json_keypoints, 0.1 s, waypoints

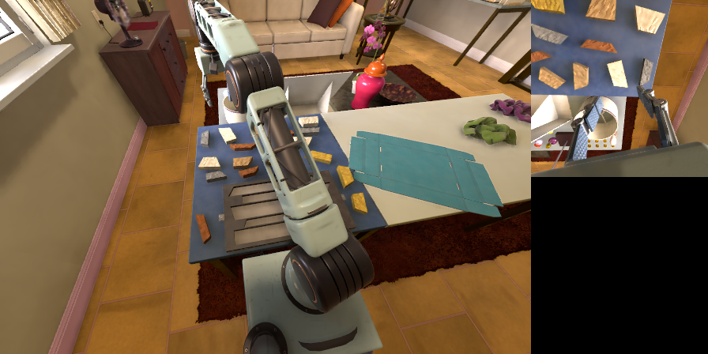R 704 184 1012, 13 4 -99, -31 95 0, 77. Base. Camera -8 122 1411, 58 -10 -81, -18 -98 0
{"arm": {"points": [688.0, 178.7, 1131.2, 718.5, 137.9, 1012.3, 689.0, 229.9, 1012.4]}, "base": [0.0, 0.0, 0.000]}

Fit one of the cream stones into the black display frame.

{"arm": {"points": [688.0, 178.4, 1100.8, 718.5, 137.6, 981.9, 689.0, 229.6, 982.1]}, "base": [0.3, -0.5, 0.000]}
